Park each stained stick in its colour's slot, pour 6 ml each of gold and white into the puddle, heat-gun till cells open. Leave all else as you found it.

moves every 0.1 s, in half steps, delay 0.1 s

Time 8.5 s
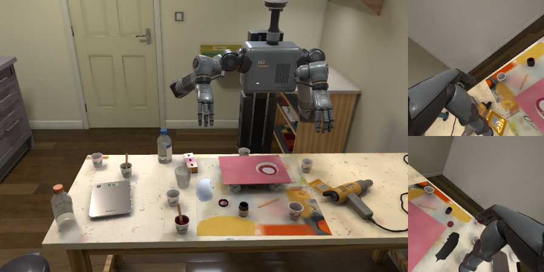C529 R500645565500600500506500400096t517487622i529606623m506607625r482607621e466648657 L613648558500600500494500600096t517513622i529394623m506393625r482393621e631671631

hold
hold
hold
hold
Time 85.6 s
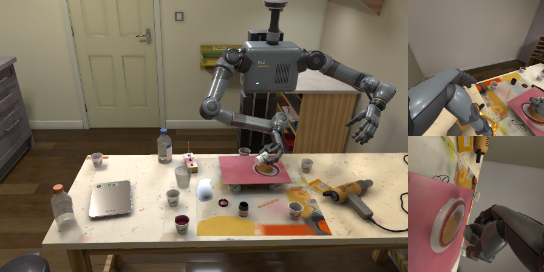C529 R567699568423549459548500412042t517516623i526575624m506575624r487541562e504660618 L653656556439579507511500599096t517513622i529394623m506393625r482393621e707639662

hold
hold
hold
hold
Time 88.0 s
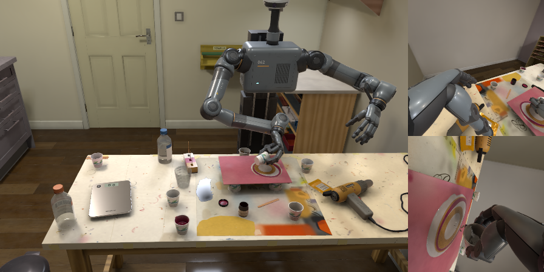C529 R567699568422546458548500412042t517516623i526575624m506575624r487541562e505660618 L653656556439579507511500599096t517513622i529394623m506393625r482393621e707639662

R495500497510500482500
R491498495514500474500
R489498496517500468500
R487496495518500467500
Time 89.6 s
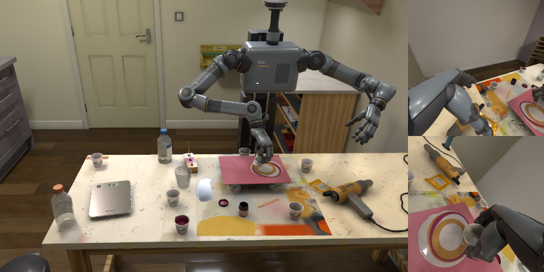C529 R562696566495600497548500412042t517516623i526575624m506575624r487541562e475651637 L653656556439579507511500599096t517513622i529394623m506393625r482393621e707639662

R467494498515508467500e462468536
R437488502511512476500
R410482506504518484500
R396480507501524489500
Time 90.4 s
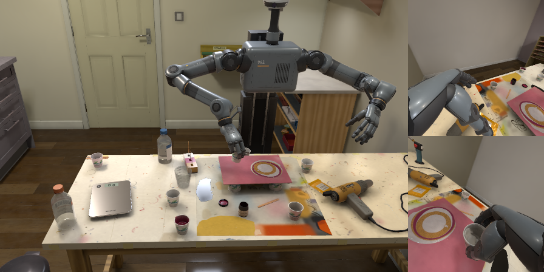C529 R529689567522598502524497403042t517516623i526575624m506575624r487541562e458624661 L653656556439579507511500599096t517513622i529394623m506393625r482393621e707639662

R389486508500526496500
R391492507501526494500e497432546 Le500502500
R396496507501524494500e500480555
R391498507500524496500
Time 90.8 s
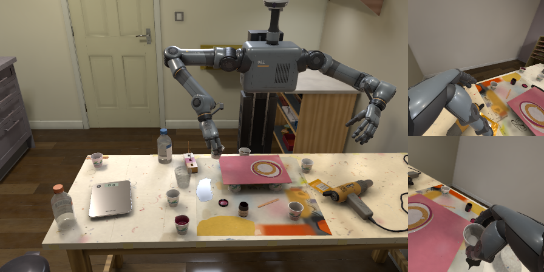C529 R507687568527596498506496400042t517516623i526575624m506575624r487541562e457610672 L653656556439579507511500599096t517513622i529394623m506393625r482393621e707640662

R387500507498524495500
R387500507498526495500
R389500508500526496500
R389502508500524496500e502524533
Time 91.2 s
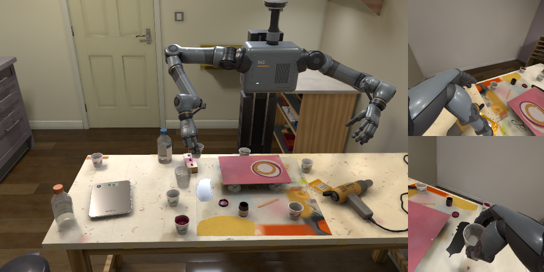C529 R483686569530595492487495401042t517516623i526575624m506575624r487541562e457612682 L653656556439579507511500599096t517513622i529394623m506393625r482393621e707640662

R389502508500524496500e504528527
R391504507500526496500e503516520
R393506508500524496500
R391510507500524496500
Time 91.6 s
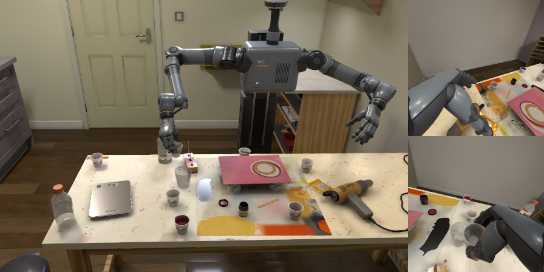C529 R459687571532594486469496405042t517516623i526575624m506575624r487541562e458615686 L653656556439579507511500599096t517513622i529394623m506393625r482393621e707640662

R392512505498524495500
R396520507500524496500
R399522506500524496500e496514477
R397526505500524496500e499518477
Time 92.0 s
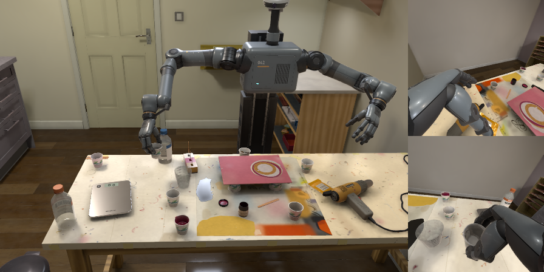C529 R436690572533592480453498412042t517516623i526575624m506575624r487541562e457619684 L653656556439579506511500599096t517513622i529394623m506393625r482393621e707640662

R399528506500524496500e499530472
R409536505499520497500e501540469
R417546505499516497500
R436556504500510500500
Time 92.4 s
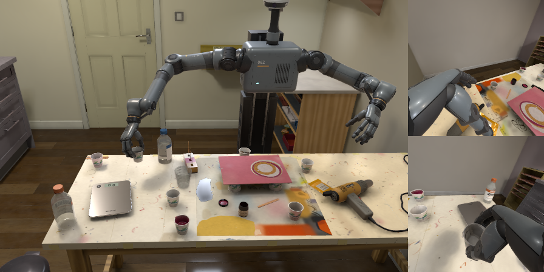C529 R415697573533591474439500421042t517516623i526575624m506575624r487541562e458628677 L653656556439579506511500599096t517513622i529394623m506393625r482393621e707640662

R453566502500506500500
R466566500
R473562499
R484550500
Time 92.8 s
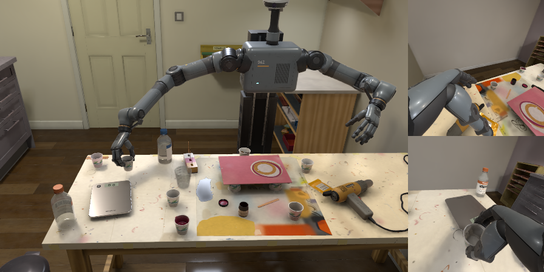C529 R405711573533590473436500423042t517516623i526575624m506575624r487541562e461641668 L653656556439579506511500599096t517513622i529394623m506393625r482393621e707640662

R496534500
R500518500
hold
hold
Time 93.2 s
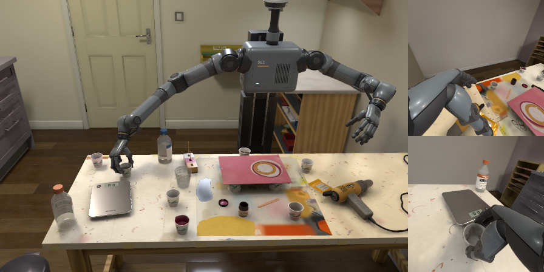C529 R404717573533590473436500423042t517516623i526575624m506575624r487541562e463644665 L653656556439579507511500599096t517513622i529394623m506393625r482393621e707640662

hold
hold
hold
R499498502
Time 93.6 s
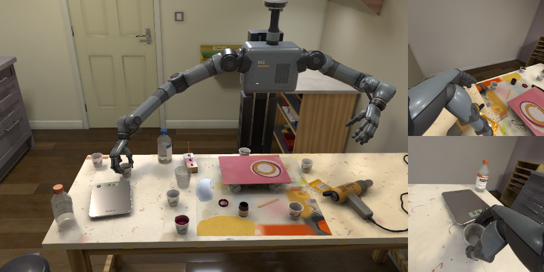C529 R404717573532591473436500423042t517516623i526575624m506575624r487541562e463644665 L653656556439579507511500599096t517513622i529394623m506393625r482393621e707640662

hold
hold
hold
hold
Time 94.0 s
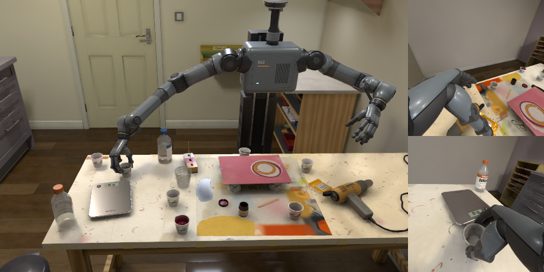C529 R404717573532591473436500423042t517516623i526575624m506575624r487541562e463644665 L653656556439579507511500599096t517513622i529394623m506393625r482393621e707640662

hold
hold
hold
hold
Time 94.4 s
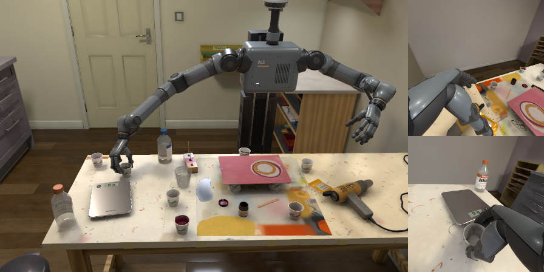C529 R404717573532591473436500423042t517516623i526575624m506575624r487541562e463644665 L653656556439579507511500599096t517513622i529394623m506393625r482393621e707640662

hold
hold
hold
hold
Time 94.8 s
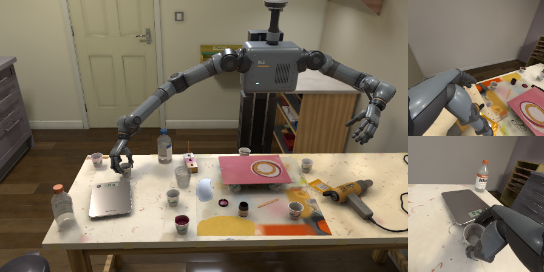C529 R404717573532591473436500423042t517516623i526575624m506575624r487541562e463644665 L653656556439579507511500599096t517513622i529394623m506393625r482393621e707640662

hold
hold
Rt499503500i500499500
Rt500501500m500499500
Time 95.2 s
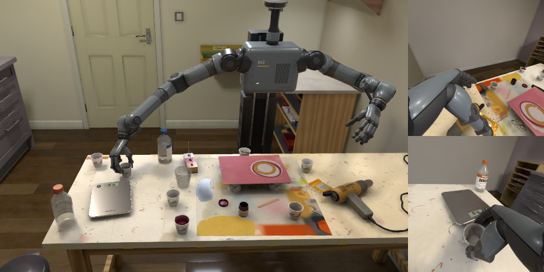C529 R404717573532591473436500423042t516516623i526575624m506575624r487541562e463644665 L653656556439579507511500599096t517513622i529394623m506393625r482393621e707640662

Rt500499500i500501500m500501500
hold
Rt500498500i500502500m500502500
Rt500497500i500503500m500503500
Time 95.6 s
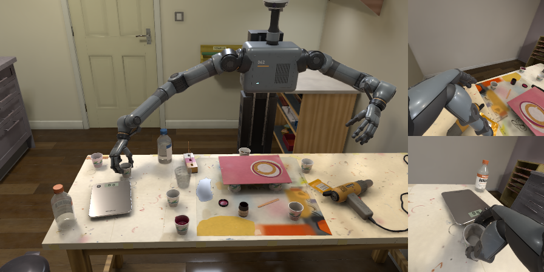C529 R404717573532591473436500423045t516515623i526576624m506576625r487541562e463644665 L653656556439579507511500599096t517513622i529394623m506393625r482393621e707640662

Rt500495500i501506500m500506500r500500501
Rt501490500i501511500m500511500r500499503
Ri501510500m500511500r500499504
hold
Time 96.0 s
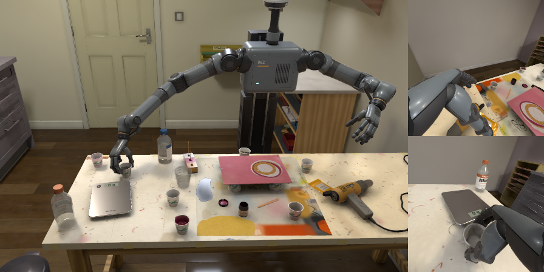C529 R404717573532591473436500423062t517507623i527585624m506585625r487540564e463644665 L653656556439579507511500599096t517513622i529394623m506393625r482393621e707640662

Ri500503500r500500502
hold
hold
hold
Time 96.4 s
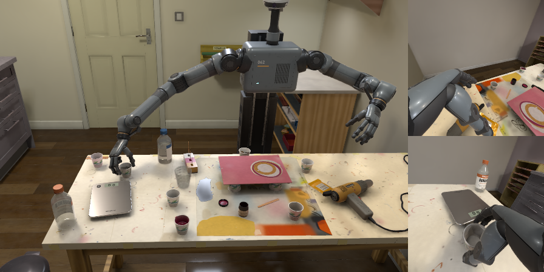C529 R404717573532591473436500423070t517504623i527589624m506590625r487540566e463644665 L653656556439579507511500599096t517513622i529394623m506393625r482393621e707640662

hold
hold
R500498500
R500484500
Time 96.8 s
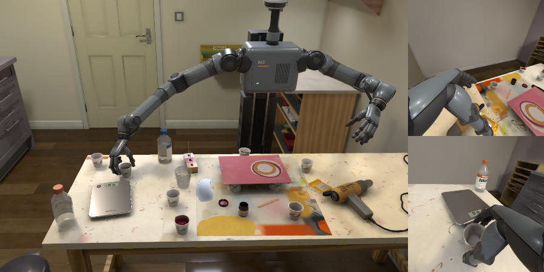C529 R404717573532591473436500423070t517503623i527590624m506590625r487540566e463644665 L653656556439579507511500599096t517513622i529394623m506393625r482393621e707640662

R499466502
R501444503500498500500
R503428506500494500500
R516428513500484500500e485454533
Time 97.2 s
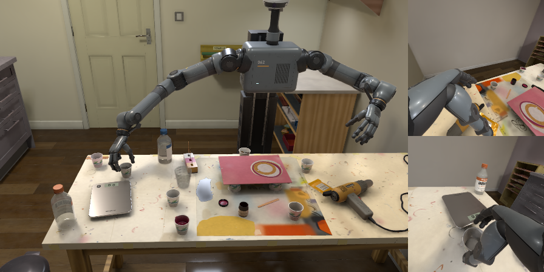C529 R404708574533591473437500423070t517503623i527590624m506590625r487540566e460638670 L653656556439579507511500599096t517513622i529394623m506393625r482393621e707640662

R527438522500472500500
R531448526500466500500
R531456526501464498500
R533460527501464498500
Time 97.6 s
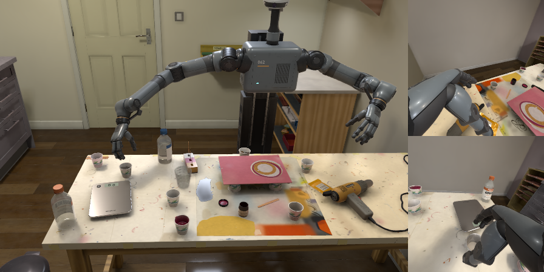C529 R410695578536591480453499412070t517503623i527590624m506590625r487540566e459632676 L653656556439579507511500599096t517513622i529394623m506393625r482393621e707640662

R533462527499464497500
R532462529499464497500
R533462527501464498500
R535462528500464500500
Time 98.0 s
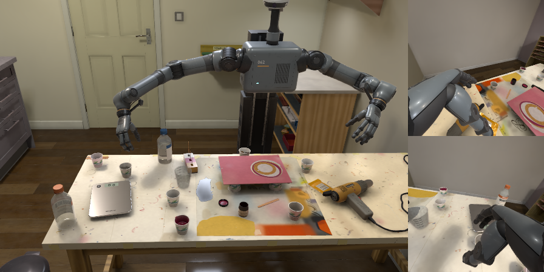C529 R417687585541591491478500402070t517503623i527590624m506590625r487540566e458630679 L653656556439579507511500599096t517513622i529394623m506393625r482393621e707639662

R535462528500464500500
R532462529501464498500
R533462527501466498500e496484503
R526470523501470498500e497482501
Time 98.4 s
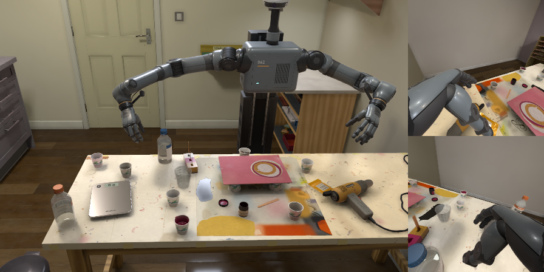C529 R424679591541591502504500400070t517503623i527590624m506590625r487540566e458627681 L653656556439579507511500599096t517513622i529394623m506393625r482393621e707640662

R521478516501478498500
R511486508499488497500
hold
hold
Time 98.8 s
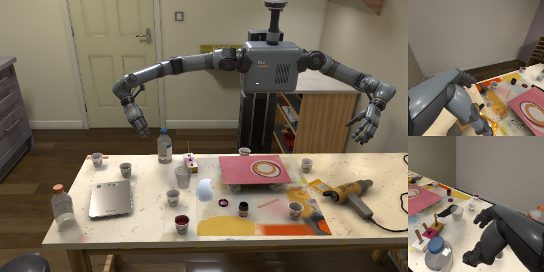C529 R428674594541591507518500402070t517503623i527590624m506590625r487540566e458626681 L653656556439579507511500599096t517513622i529394623m506393625r482393621e707640662

hold
hold
hold
R502502501
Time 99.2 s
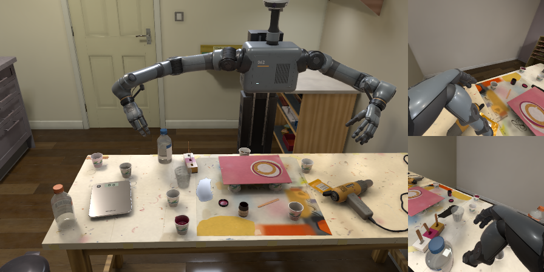C529 R428675594542591507518500402070t517503623i527590624m506590625r487540566e458626681 L653656556439579507511500599096t517513622i529394623m506393625r482393621e707640662

hold
hold
hold
hold
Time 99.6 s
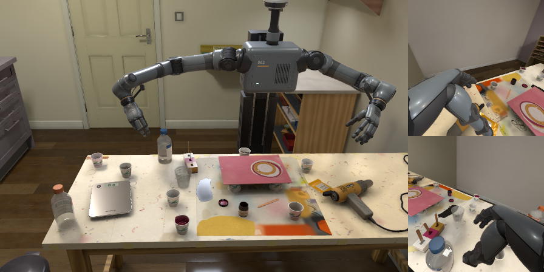C529 R428675594542591507518500402070t517503623i527590624m506590625r487540566e458626681 L653656556439579507511500599096t517513622i529394623m506393625r482393621e707640662

Lr501507501
Lr503532498
Lr505560475
Lr504555450
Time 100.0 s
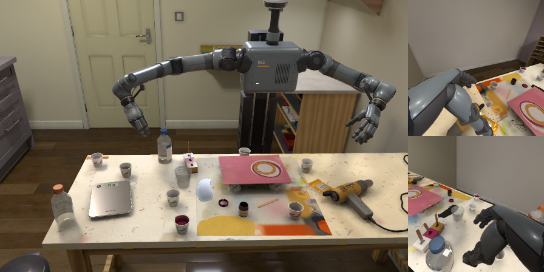C529 R428675594542591507518500402070t517503623i527590624m506590625r487540566e458626681 L653656556439579507511500599096t517513622i529394623m506393625r484417621e707640662

Lr502530454
hold
Lr500501493
Lr500500495
